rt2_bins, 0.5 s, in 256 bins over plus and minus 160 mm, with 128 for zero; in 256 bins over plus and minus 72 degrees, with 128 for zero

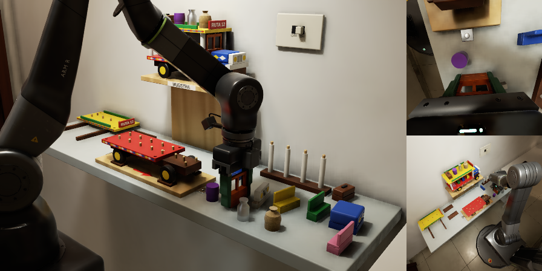R 415 -268 817, 0 0 -100, 100 -3 0, 60. Base. Camera -253 -732 1222, 73 61 -32, 64 -77 1

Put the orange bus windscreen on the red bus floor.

0 128 128 153 128 128 128 140 128 128 128
